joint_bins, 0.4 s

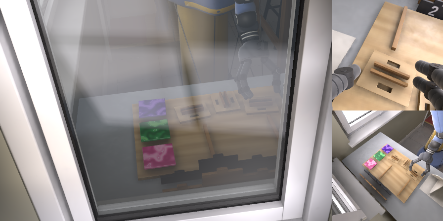R joints -36 133 10 129 -41 -35 -104, 713 -515 70, 59 -30 -75, -34 -94 11, 91, tips 0 -58 177, 15 56 178, -15 56 178. Torso joints 566. Base. Camera 1499 -1491 957, -65 46 -61, 63 77 -9

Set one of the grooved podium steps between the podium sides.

119 131 130 122 125 126 140 154 128 128 128 128 128 128 128 129 128 128 128 128 128
